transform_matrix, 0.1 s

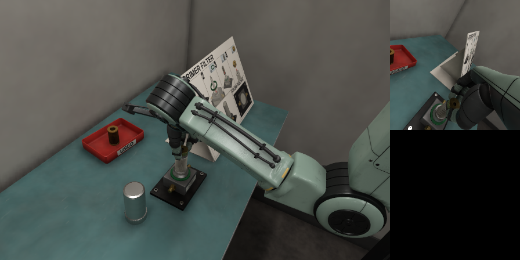R 450 -172 146, 0 0 -100, -12 -99 0, 21, tips 19 35 148, 31 74 150, 9 76 150, -13 52 67. Camera 326 337 636, 14 -77 -63, -96 -25 9
matrix: 0.992 -0.122 0.001 0.450 -0.122 -0.992 0.000 -0.172 0.001 0.000 -1.000 0.146; gripper: 0.021; thumb: 0.019 0.035 0.148; index: 0.031 0.074 0.150; middle: 0.009 0.076 0.150; ring: -0.013 0.052 0.067

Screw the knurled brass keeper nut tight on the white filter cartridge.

matrix: 0.995 -0.099 -0.002 0.448 -0.099 -0.995 0.006 -0.172 -0.003 -0.005 -1.000 0.146; thumb: 0.019 0.034 0.148; index: 0.031 0.075 0.150; middle: 0.009 0.077 0.150
